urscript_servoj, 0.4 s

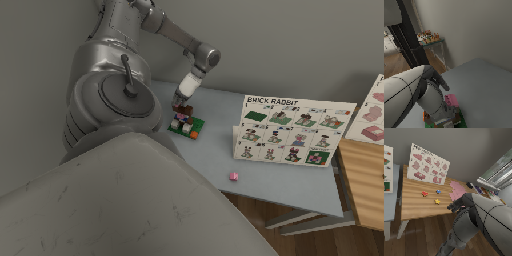R joints 23 47 -4 126 40 -100 34, 589 -381 355, 0 0 -100, 100 -2 0, 104, tips 9 -10 133, 25 112 135, 7 113 135, -11 113 131. L joints 58 81 -97 79 -72 91 42, 362 563 180, -22 36 -91, 85 52 0, 25, tips 14 -22 134, 16 -80 136, 7 -47 80, -11 -43 71. Torso joints 829. Base. Head 55 55. Camera 97 60 766, 33 47 -82, 82 -57 0
servoj([0.3995, 0.8135, -0.0619, 2.1936, 0.7062, -1.7430, 0.5935]) # right
rq_move(0) # right
set_thumb([0.009, -0.010, 0.133]) # right
set_index([0.025, 0.112, 0.135]) # right
set_middle([0.007, 0.113, 0.135]) # right
set_ring([-0.011, 0.113, 0.131]) # right
servoj([1.0076, 1.4202, -1.7013, 1.3706, -1.2552, 1.5935, 0.7342]) # left
rq_move(193) # left
set_thumb([0.014, -0.022, 0.134]) # left
set_index([0.016, -0.080, 0.136]) # left
set_middle([0.007, -0.047, 0.080]) # left
set_ring([-0.011, -0.043, 0.071]) # left
set_torso([0.829])
set_base([0.000, 0.000, 0.0000])
set_head([0.9590, 0.9607])

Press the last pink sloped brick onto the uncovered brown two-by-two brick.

servoj([0.4001, 0.8133, -0.0625, 2.1926, 0.7059, -1.7427, 0.5933]) # right
servoj([1.0329, 1.4702, -1.6636, 1.4739, -1.2128, 1.5984, 0.7757]) # left
set_thumb([0.014, -0.021, 0.134]) # left
set_middle([0.007, -0.047, 0.079]) # left
set_ring([-0.011, -0.044, 0.071]) # left
set_base([0.000, 0.000, -0.0002])
